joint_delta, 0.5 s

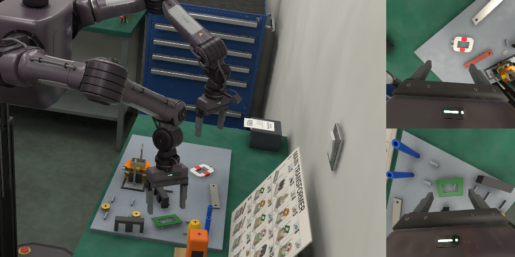R joints 102 27 -127 95 -65 -2 36, 504 -188 57, 10 -17 -98, -86 -50 0, 88. L joints 109 19 -127 74 -65 25 -75, 586 158 148, 0 0 -100, -64 -77 -1, 95. Torso joints 741. Base. Camera 618 -1462 975, -5 89 -46, 99 11 12

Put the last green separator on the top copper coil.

R451504526473495468479500 L501500500501500500500500 T499
